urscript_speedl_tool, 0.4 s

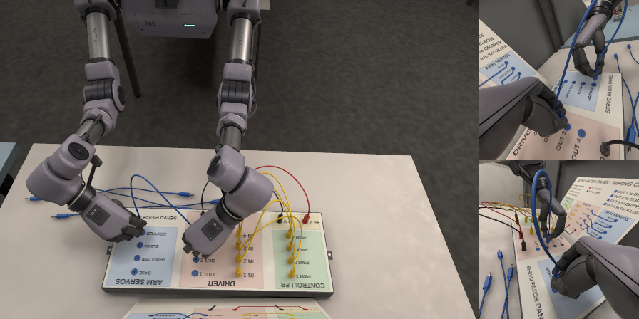R -219 746 369, 34 90 25, 71 -7 -70, 5, tips 15 35 124, 21 56 126, 5 54 125, -11 49 122, -29 50 110. L -74 744 330, -19 96 20, 71 -1 70, 4, tips 15 -37 124, 21 -57 125, 5 -55 125, -11 -51 122, -29 -52 109. Base. Camera 839, 3 79 61, 100 -4 0

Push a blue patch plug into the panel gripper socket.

speedl(in_tool([-0.004, 0.003, 0.009, -0.06, 0.00, -0.03]), a=5) # right
rq_move(255) # right
set_thumb([0.000, 0.000, 0.000]) # right
set_index([0.000, 0.000, 0.000]) # right
set_middle([0.000, 0.000, 0.000]) # right
set_ring([0.000, 0.000, 0.000]) # right
set_little([0.000, 0.000, 0.000]) # right
speedl(in_tool([-0.004, 0.003, 0.009, -0.07, -0.17, -0.02]), a=5) # left
rq_move(255) # left
set_thumb([0.000, 0.000, 0.000]) # left
set_index([0.000, 0.000, 0.000]) # left
set_middle([0.000, 0.000, 0.000]) # left
set_ring([0.000, 0.000, 0.000]) # left
set_little([0.000, 0.000, 0.000]) # left
set_base([0.000, 0.000, 0.000])
